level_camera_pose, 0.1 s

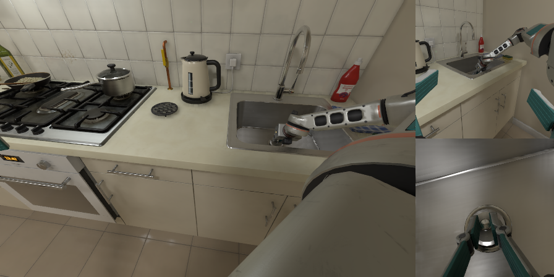R 372 563 682, 11 78 62, 98 0 -18, 18. L -285 189 141, 83 7 55, 53 18 -83, 144. Camera 1332, 0 63 78, 100 0 0
R593641421511578562598500482018 L429547285583507555553518417144

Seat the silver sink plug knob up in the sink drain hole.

R593641421511578562598500482001
